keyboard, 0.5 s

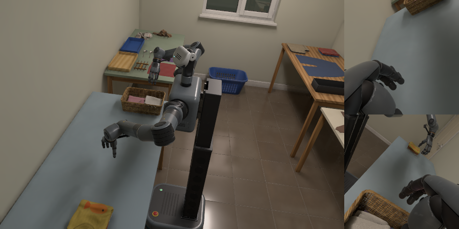R -40 1043 1956, -3 100 -7, -22 -7 -97, 83, tips 17 -3 124, 28 96 125, 6 96 124, -17 96 121. L -250 1115 1201, 4 100 -8, 43 -9 -90, 83, tips 17 3 124, 28 -96 125, 6 -97 125, -17 -97 121. Base. Camera 2098, 5 57 82, 100 -9 0

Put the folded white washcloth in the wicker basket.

R> d3 r17 s7 e1 L> x1
